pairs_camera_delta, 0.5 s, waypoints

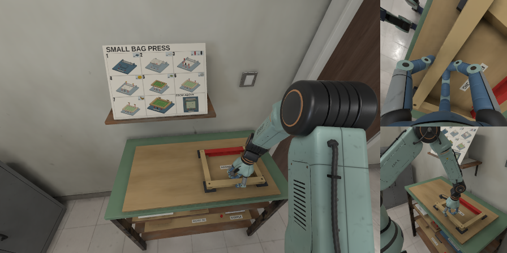R 228 271 744, -17 80 58, -13 -60 79, 19, tips 0 -27 147, 6 11 142, -7 11 142. Base. Camera 741, 0 -75 -66

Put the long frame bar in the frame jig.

position x=+7 y=+3 z=+6 rotation rx=+0.0 ry=-0.8 rz=-0.7 grip=-15 thumb thumb_x=+0 thumb_y=+25 thumb_z=-12 index index_x=-4 index_y=-19 index_z=-7 middle middle_x=+3 middle_y=-17 middle_z=-6 | base forward=+0 left=+0 turn_left=+0.0
